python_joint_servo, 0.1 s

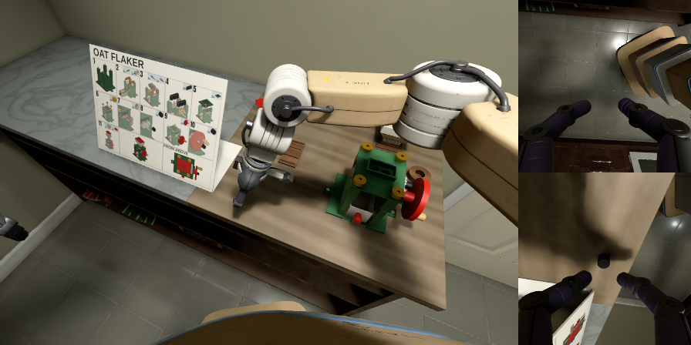R joints 81 4 -92 81 -68 -11 4, 406 -1 64, 11 27 -96, -94 35 0, 28, tips 0 -23 146, 0 22 146. L joints 148 54 -125 137 -77 31 -128, 271 335 255, 0 -1 -100, -41 -91 0, 30, tips 0 24 146, 0 -23 146. Torso joints 591. Base. Camera 90 -7 572, 59 -8 -80, -13 -99 0
right.servo_j([1.416, 0.078, -1.614, 1.412, -1.190, -0.185, 0.070])
right.gripper.move(0.028)
right.move_thumb(0.000, -0.023, 0.146)
right.move_index(0.000, 0.022, 0.146)
left.servo_j([2.576, 0.942, -2.183, 2.387, -1.338, 0.539, -2.235])
left.gripper.move(0.030)
left.move_thumb(0.000, 0.024, 0.146)
left.move_index(0.000, -0.023, 0.146)
torso.move(0.591)
base.move(0.000, 0.000, 0.000)

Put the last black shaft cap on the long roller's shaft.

right.servo_j([1.415, 0.084, -1.613, 1.418, -1.189, -0.186, 0.069])
right.move_thumb(0.000, -0.022, 0.146)
left.servo_j([2.576, 0.941, -2.183, 2.387, -1.338, 0.539, -2.234])
